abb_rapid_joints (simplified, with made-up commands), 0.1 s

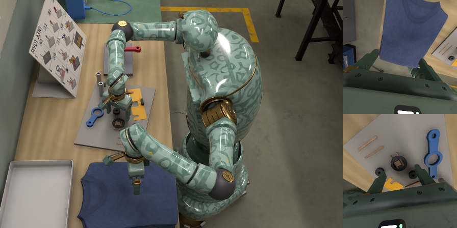R joints 108 8 -89 95 -124 111 -6, 471 28 877, 1 -1 -100, 84 -55 1, 78. L joints 151 76 -112 108 160 -139 86, 438 415 1024, 0 0 -100, 0 -100 0, 110. Torso joints 192. Base. Camera 500 1082 2164, -15 -62 -77, -99 15 7
T_ROB_R: MoveAbsJ [107.6,8.0,-89.5,95.4,-124.4,111.2,-5.5], v10, fine, tool0;
T_ROB_R: g_MoveTo 78.0;
T_ROB_L: MoveAbsJ [151.0,76.0,-111.6,108.0,160.3,-138.7,85.8], v10, fine, tool0;
T_ROB_L: g_MoveTo 110.0;
Set_torso [192.5];
Set_base [0.0,0.0,0.0];

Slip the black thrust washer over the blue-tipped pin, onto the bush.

T_ROB_R: MoveAbsJ [106.4,7.2,-90.4,94.6,-124.7,109.1,-8.1], v100, fine, tool0;
Set_base [0.0,-0.1,0.0];
